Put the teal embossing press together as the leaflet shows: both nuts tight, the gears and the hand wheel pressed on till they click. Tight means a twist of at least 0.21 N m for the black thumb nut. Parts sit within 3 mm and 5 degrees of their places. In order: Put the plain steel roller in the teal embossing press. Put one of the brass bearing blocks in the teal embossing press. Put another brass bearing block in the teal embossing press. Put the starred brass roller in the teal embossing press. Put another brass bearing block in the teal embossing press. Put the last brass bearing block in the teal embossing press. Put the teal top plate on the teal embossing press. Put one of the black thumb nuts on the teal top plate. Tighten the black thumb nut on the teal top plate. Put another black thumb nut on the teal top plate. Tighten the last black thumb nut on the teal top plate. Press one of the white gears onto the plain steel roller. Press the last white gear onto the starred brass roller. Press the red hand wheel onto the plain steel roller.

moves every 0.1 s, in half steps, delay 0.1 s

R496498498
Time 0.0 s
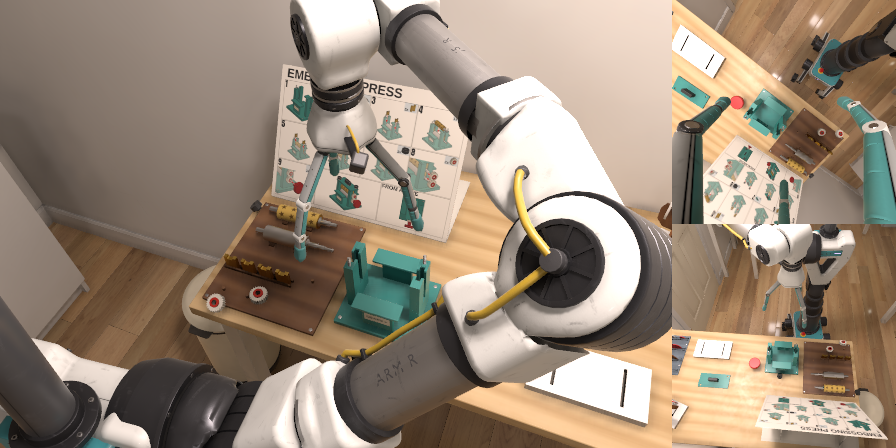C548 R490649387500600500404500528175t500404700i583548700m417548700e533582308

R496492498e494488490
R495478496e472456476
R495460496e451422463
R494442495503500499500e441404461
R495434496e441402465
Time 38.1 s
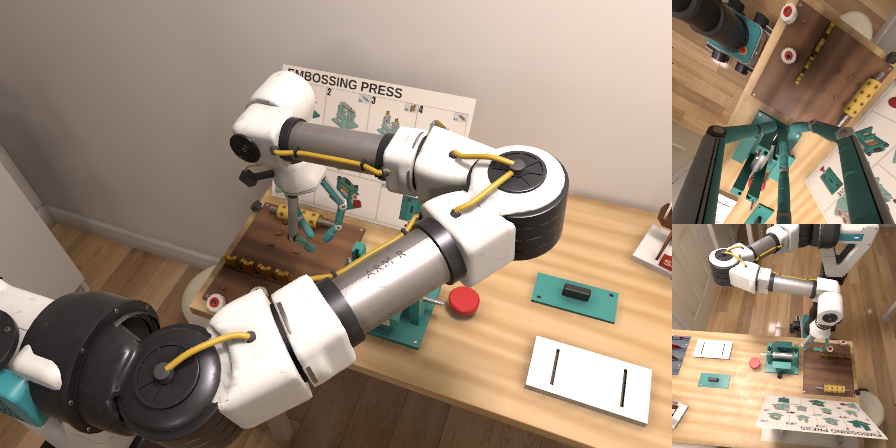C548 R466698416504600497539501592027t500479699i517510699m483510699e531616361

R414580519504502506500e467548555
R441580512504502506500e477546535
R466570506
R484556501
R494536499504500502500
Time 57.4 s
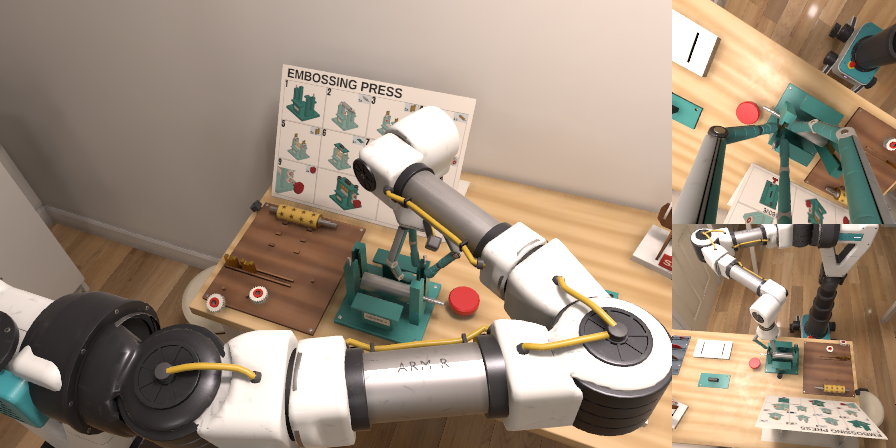C548 R516700398500600500408500540022t500483698i516510699m486509698e546622311

Ri499500500
Rt500499501i501500500m500499500
R496488498t500498501m501499499
R498472499
R493456506
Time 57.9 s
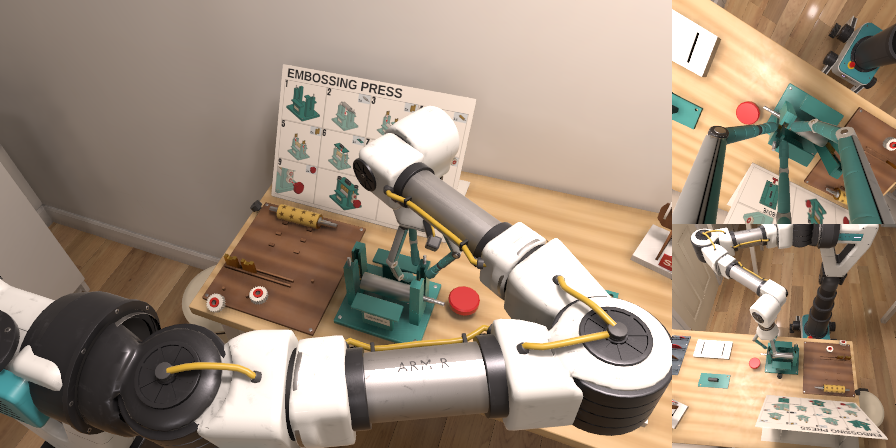C548 R516699398500600500408500540025t500481699i516510699m483510699e546621311

R485446513t500499500
R465452532500502500500t500494500i506503500m495503500
R443466559500504500500t500488500i511506500m490506500
R421482582500518500500t500484500i514508500m486508500e486474604
R407496598500542500500t500487500i511507500m489507500
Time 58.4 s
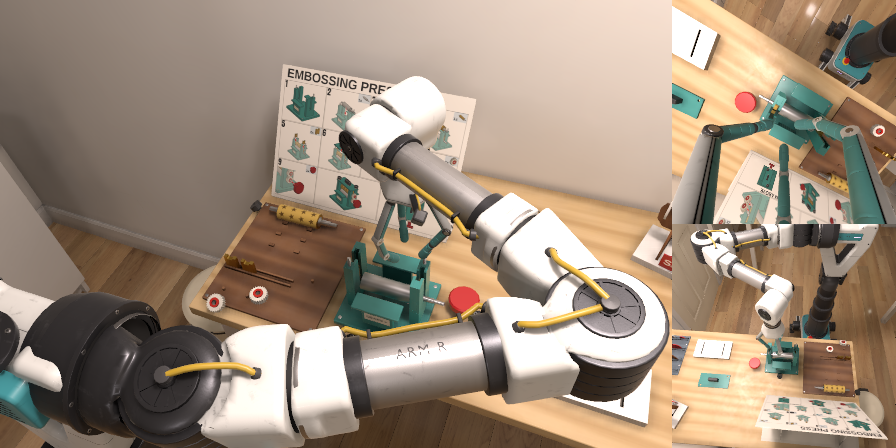C548 R508691407500600500410500543049t500468699i527515699m473515699e545617323

R400504603500562500500
R397512604501574498500
R399516605501578498500e452494630
R400520603503580499500e444492624
R400524603502580501500
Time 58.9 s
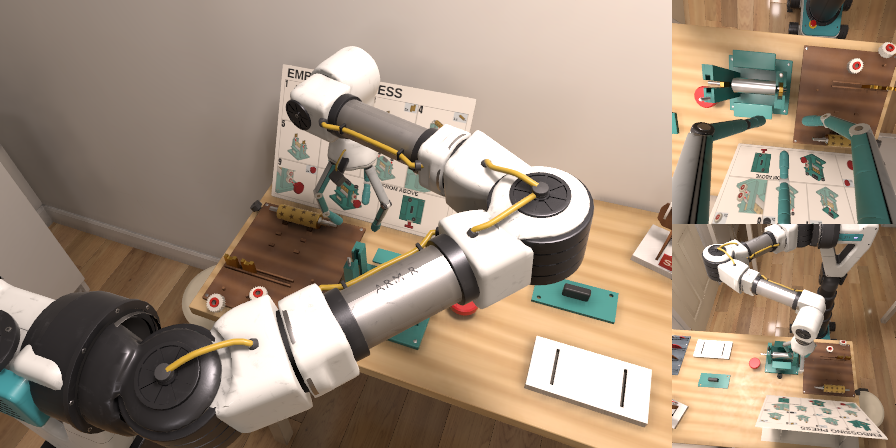C548 R488694430501600499443501582063t500461699i533519699m467519699e535614353

R401528601502580501500
R403534602502580501500
R405544599503580499500
R410556592503578499500
R419568583503574499500e421536582
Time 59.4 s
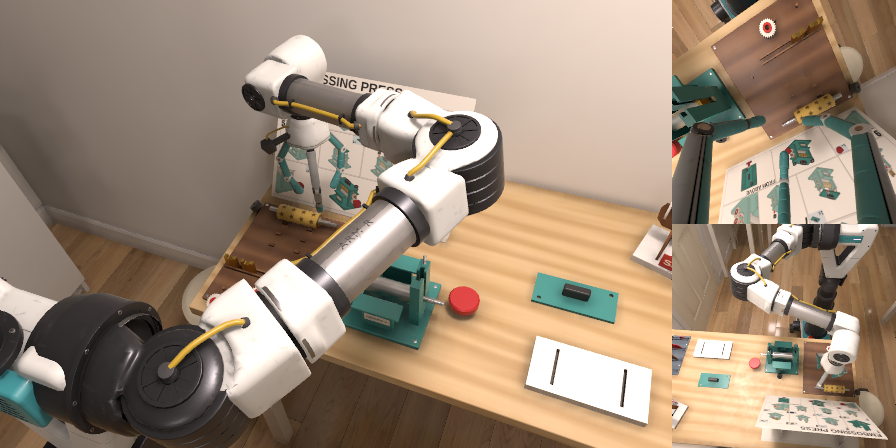C548 R467702452500600499499501600063t500461699i533519699m467519699e519617378

R436576565502568501500
R457578544504560500500
R476572522504544500500
R489558508503526499500
R495538502
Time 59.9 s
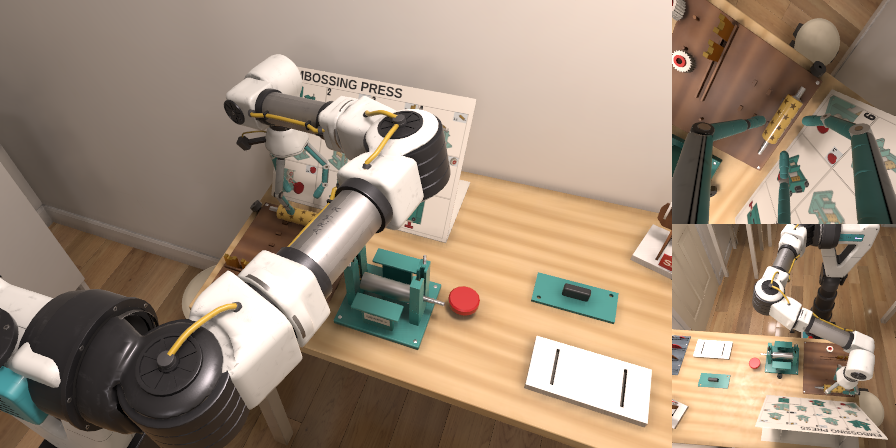C548 R459718462500600499539500592063t500461699i533519699m467519699e509626387

hold
R498506499502500501500
R499500497
hold
hold
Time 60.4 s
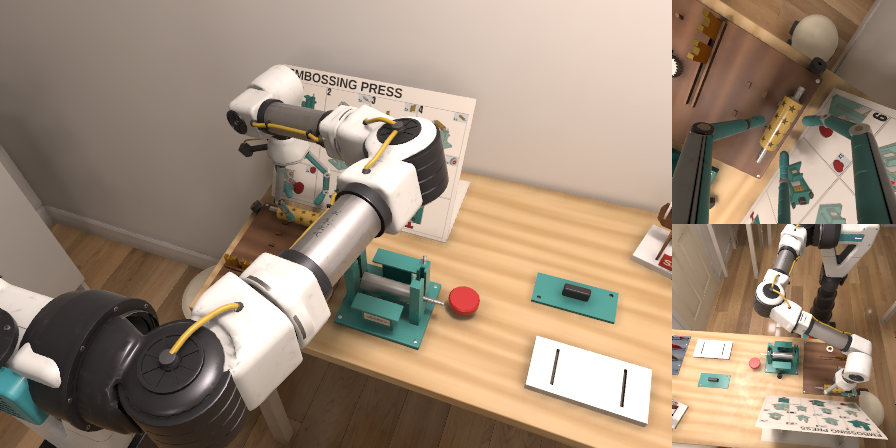C548 R459721462500600500540500592063t500461699i533519699m467519699e509627387

R497508501
R497520501
R497532501
R498534499e493516506
R498532499
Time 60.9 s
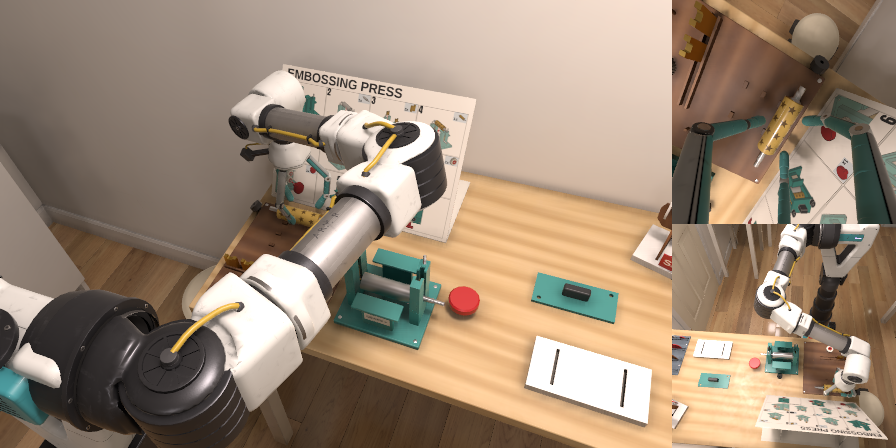C548 R459726462500600500540500592063t500461699i533519699m467519699e508630388

R498526499
R498516499
R498506499
hold
hold
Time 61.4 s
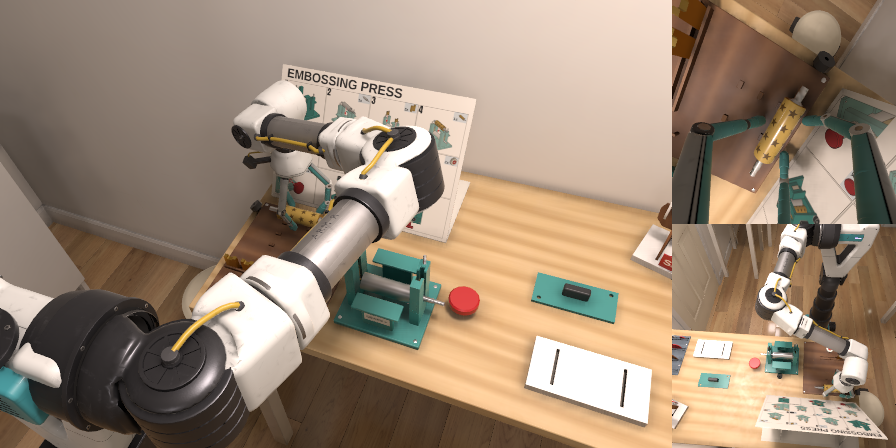C548 R459730462500600500540500592063t500461699i533519699m467519699e507631388

Rt500502500i498499500m502499500
Rt500508500i493496500m507496500
Rt500512500i490494500m510494500
Rt500512500i490494500m510494500
Rt500502500i490494500m509494500
R498498499t500512496i487492496m512492496
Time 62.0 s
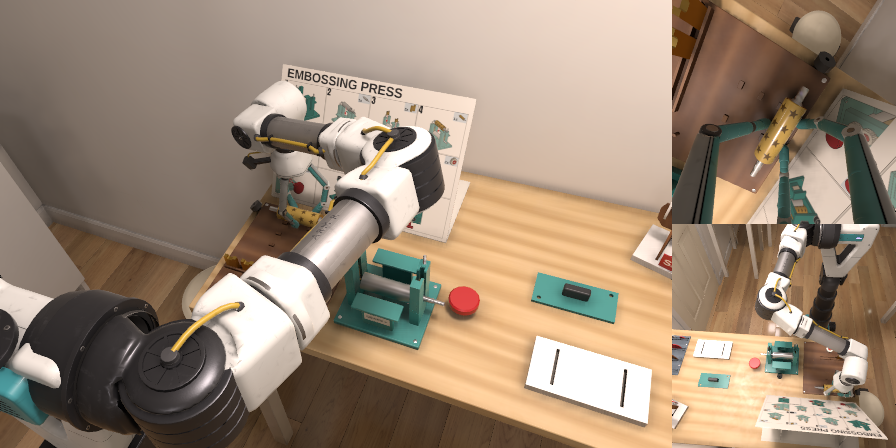C548 R459730462500600500540500592040t500471700i521513700m478513699e507631388

Rt500530489i468480485m532481485
Rt500546480i453471470m548471470
Rt500546480i459471473m542471473
Rt500550479i463470475m536470476
Ri464470475m536470476
hold
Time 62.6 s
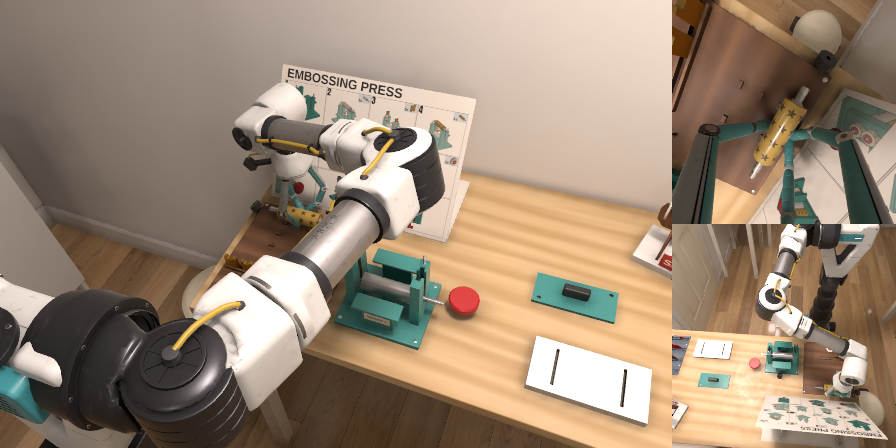C548 R459730462500600500540500592021t500473698i504511694m497511694e507632388

hold
R496472498
R499450497
R504420491
R513396477
R525390461e540440466
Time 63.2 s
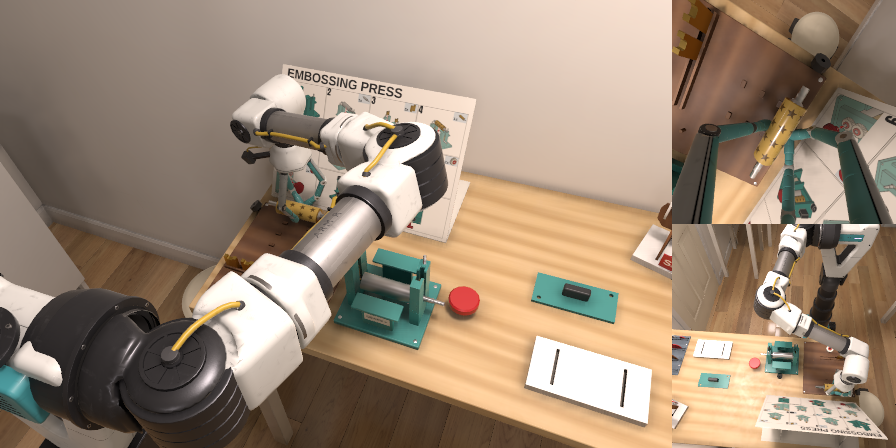C548 R459722461500600500540500592021t500473698i504511694m497511694e510627386

R538396447e551442453
R550412433e559452442
R556422425e564462431
R561430418e565466423
R562436416e564474417
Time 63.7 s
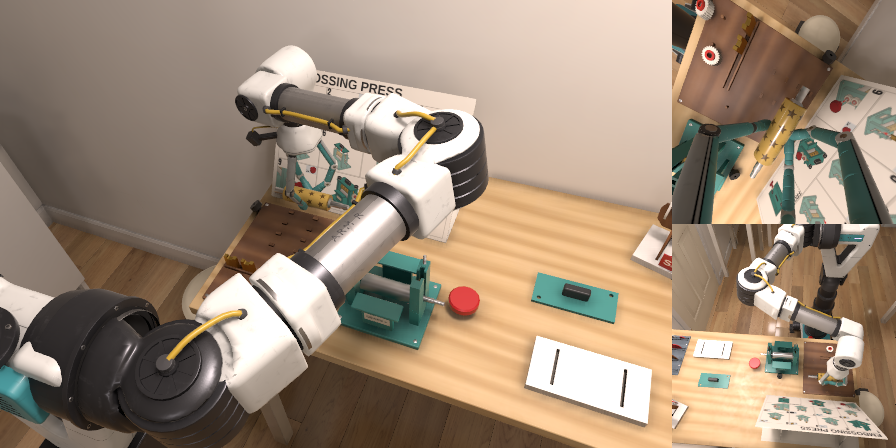C548 R469703449500600501540499592021t500473698i504511694m497511694e523616372

R565444414e563480410
R566448412e557480408
R567454410e556486400
R567456410e550490400
R567460410e545492395
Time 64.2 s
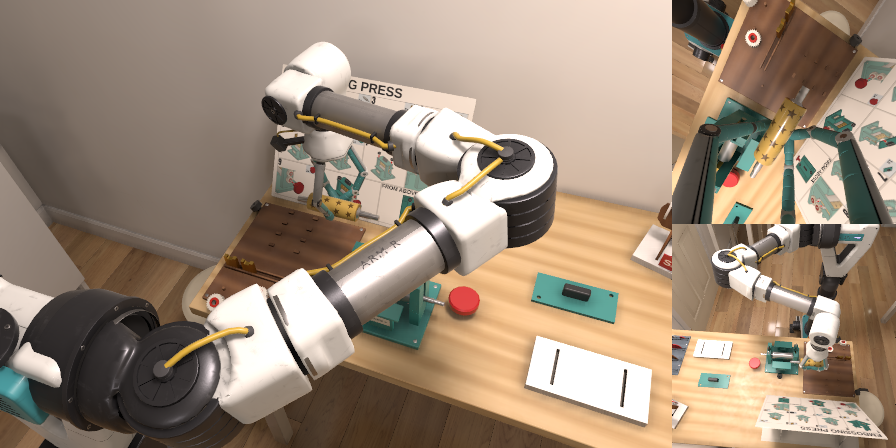C548 R484693430500600501540499592021t500473698i504511694m497511694e536612351

R568466408e542502392
R568476408e537508389
R566486412e531514393
R553510426e523520409
R539530446e516528434
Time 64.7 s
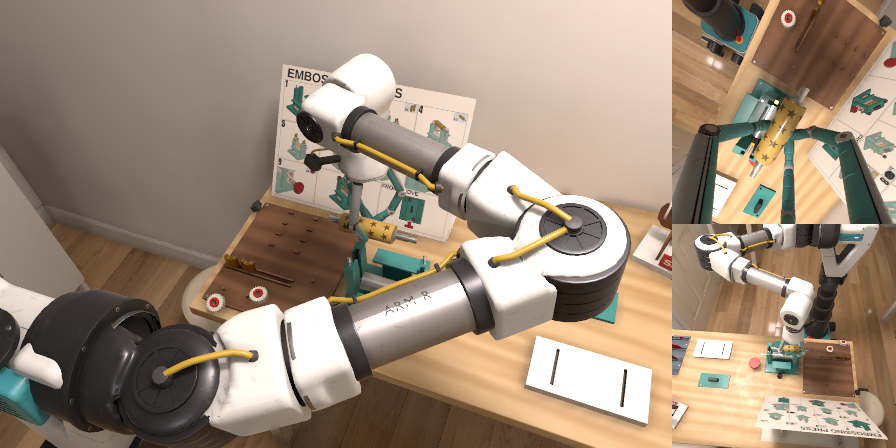C548 R499689411500600501540499592021t500473698i504511694m497511694e543614328

R522540468e508526464
R507538486e505516480
R500522496
hold
hold
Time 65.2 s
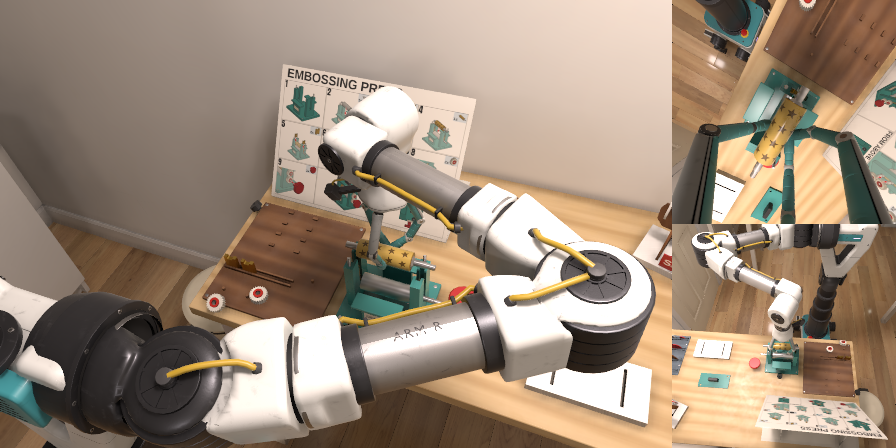C548 R503697405500600500540500592021t500473698i504511694m497511694e544617324

hold
R496494498
R498498499
R498502499500502500500
R498506499
R498506499
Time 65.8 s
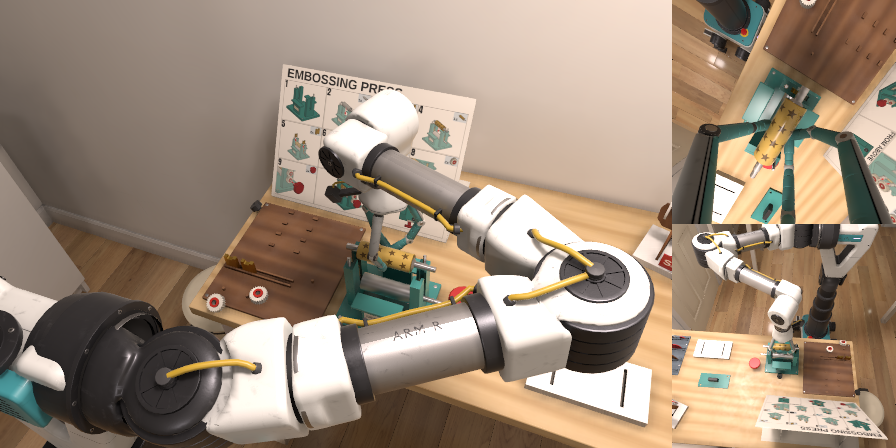C548 R503698405500600500540500592021t500473698i504511694m497511694e544618324

R498506499
R498506499
R497506496
R497506496
R496506498
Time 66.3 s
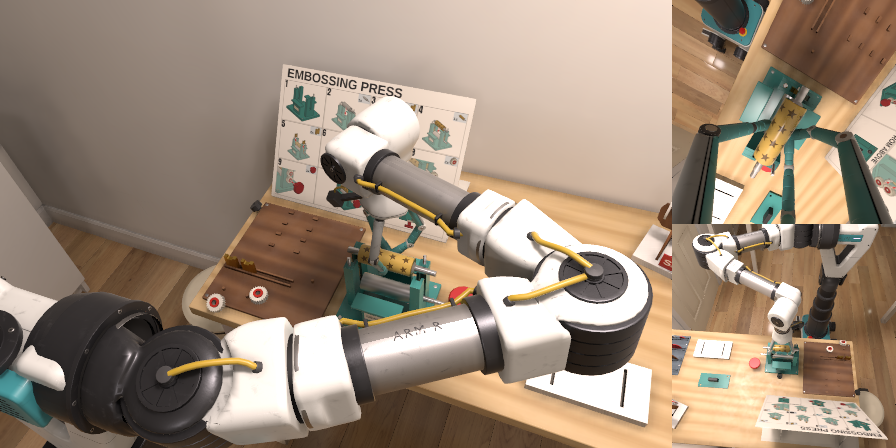C548 R504701406500600500540500591021t500473698i504511694m497511694e545619324

R496506498
R496506498
R496506498
R496506498
R496508498
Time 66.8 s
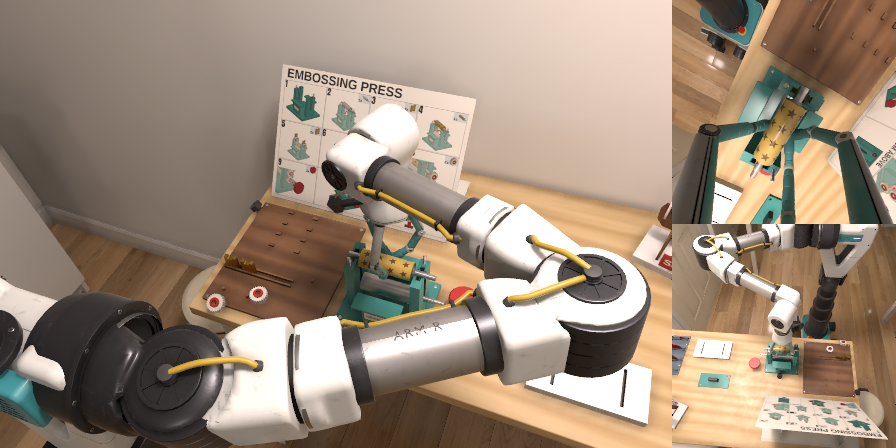C548 R504704405500600500540500591021t500473698i504511694m497511694e545620324

R498508499
R498506499
R496506498
R496506498
R496506498
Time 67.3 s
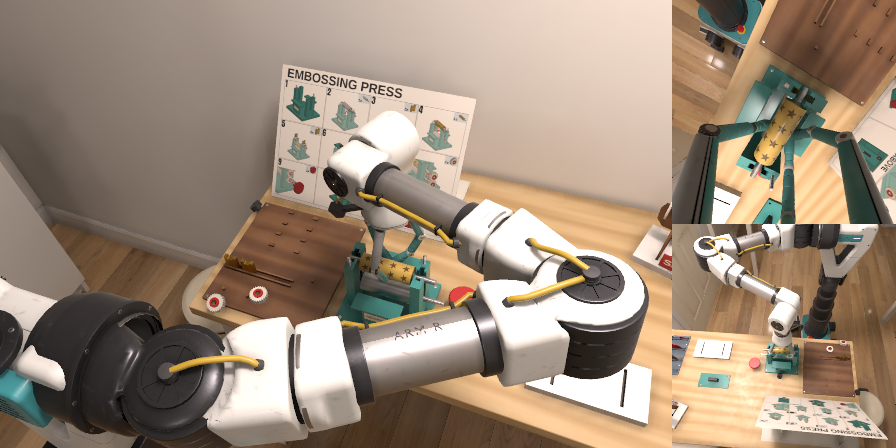C548 R504708405500600500540500591021t500473698i504511694m497511694e545621325

R496506498
R496506498
R496506498
R496506498
R496506498
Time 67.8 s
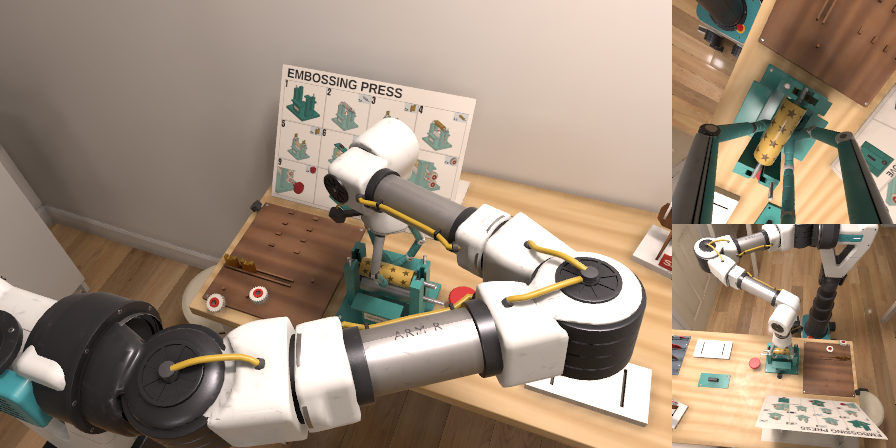C548 R504711405500600500540500591021t500473698i504511694m497511694e545622325

R498506499
R498506499
hold
R496498498
R496492498
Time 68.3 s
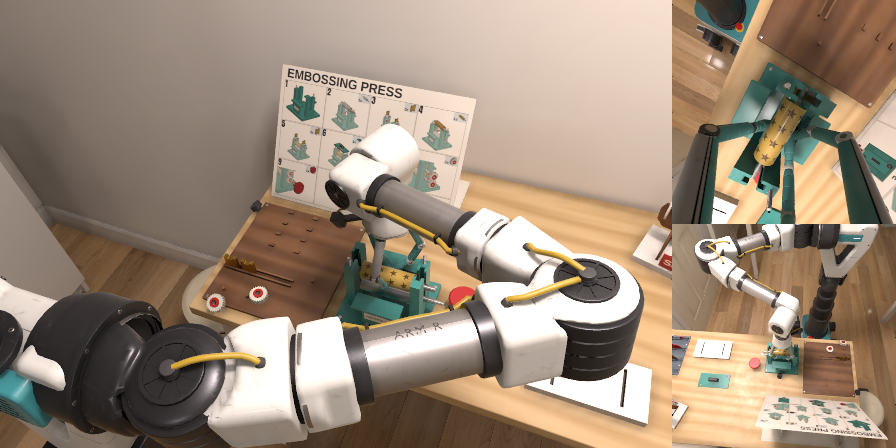C548 R504713405500600500540500591021t500473698i504511694m497511694e545623325

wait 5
R496498498t500534489i475480486m524480486
Rt500508498i494495497m506495497
R496496498t500499500i501500500m499500500
Rt500499500i501500500m499500500
Rt500499500i501500500m499500500
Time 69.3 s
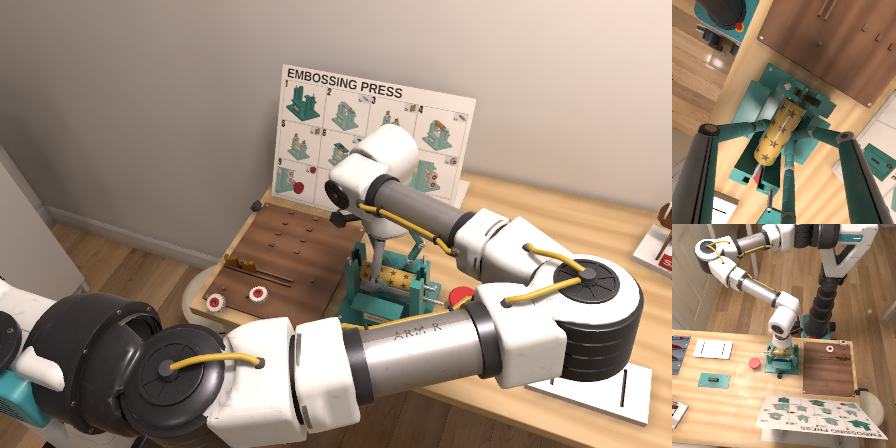C548 R504713406500600500540500591026t500470699i506513695m495513694e545623325

R496498498t500498500i501500500m499500500
Rt500493500i511503502m489503502
Rt500491501i521505504m479505504
Rt500495501i520504504m480504504
Rt500500501i511501502m488501502
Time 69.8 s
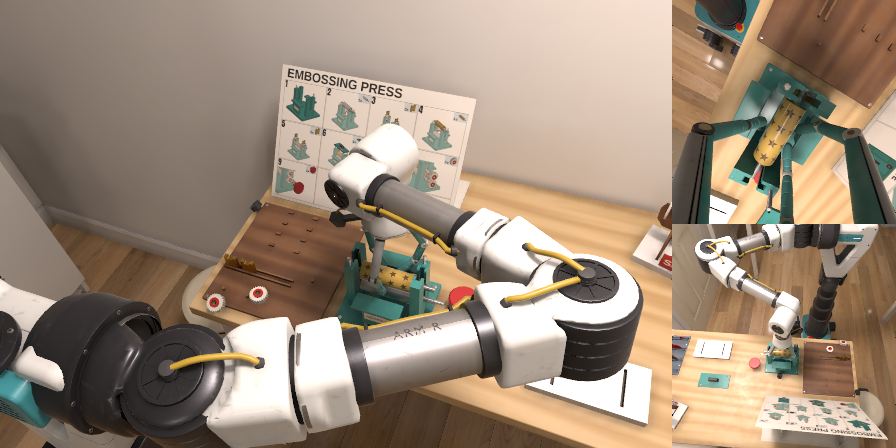C548 R504713405500600500540500591053t500462699i525517698m476517698e545623325

Rt500503500m496499501
Rt500504500i501499501m498499501
R496496498
R497494496t500502500m498499501
hold
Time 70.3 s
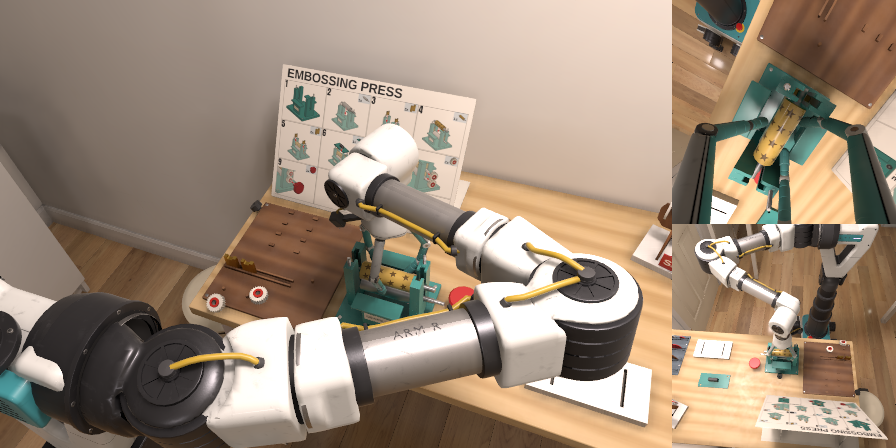C548 R503713405500600500540500592054t500466700i528517700m472518700e545623325

R497494496
hold
Ri501500500
Rm499497500
Rm499497499
hold
Rm498497499
Ri501499499
Rm498497500
hold
R497480496
R497460496
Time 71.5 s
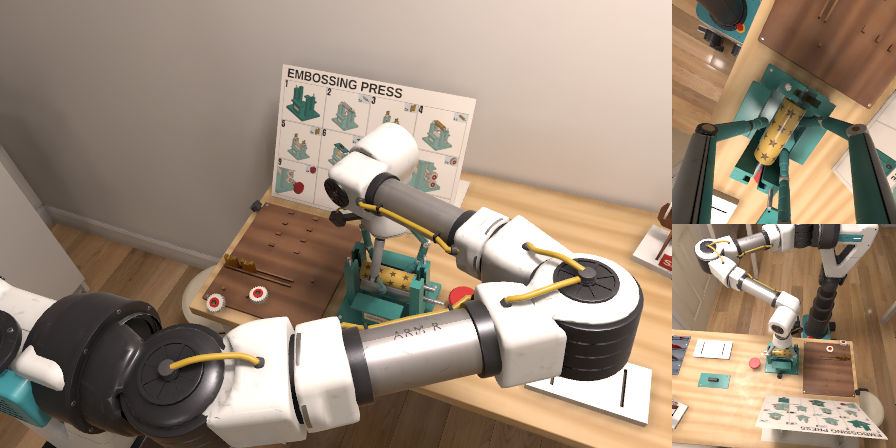C548 R503712405500600500540500592054t500466700i529517699m472517699e545623325

R495426497m497497500
R492398498500502500500i500500501
R474386508m499499501
R448394515t500501500m502502501e490452531
R414424528t500507500i495497500m507499500
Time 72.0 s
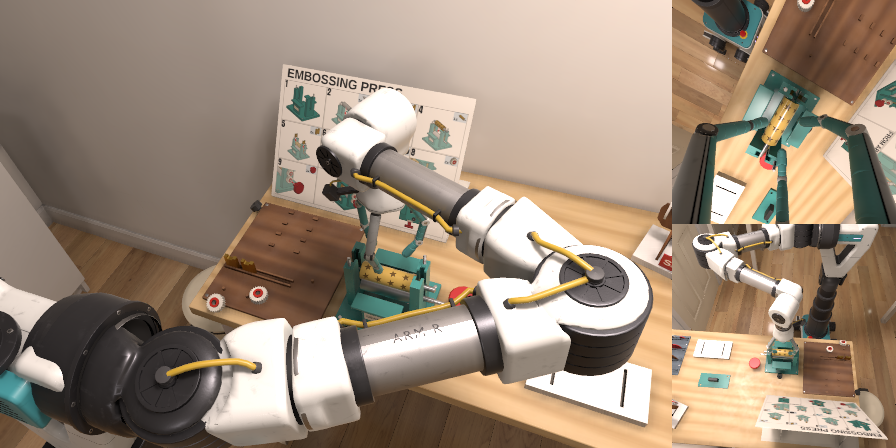C548 R500693406500600501541500591054t500467700i529517700m470515700e544616326

R384458536t500512500i490494500m511496500
R363494541t500507498i490495497m510495497
R356520542t500501500i499500500m501500500e457486619
R356538542t500502500i498499500m502499500
R359548541t500515497i483490495m518490495
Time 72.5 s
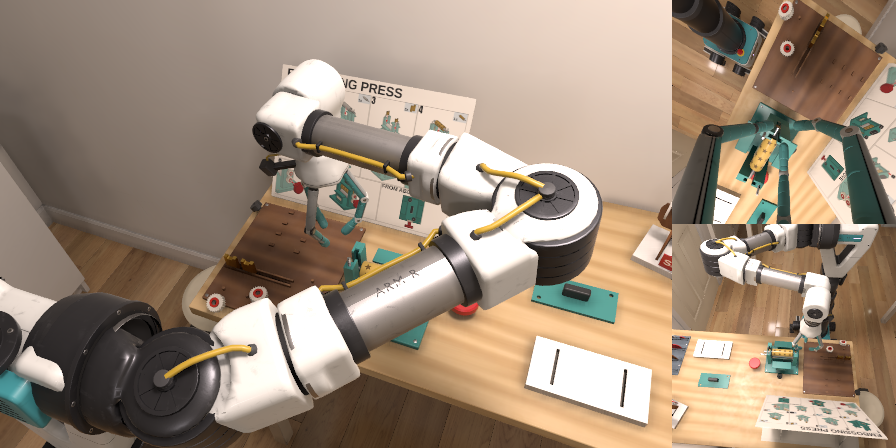C548 R473691415501600500541500591036t500476699i521513699m478512699e536610350

R359554540t500500501i500500501m500501500
R361558540t500497501i503501501m497502501
R367564539502498501500t500494502e423530607
R374568537
R392568531
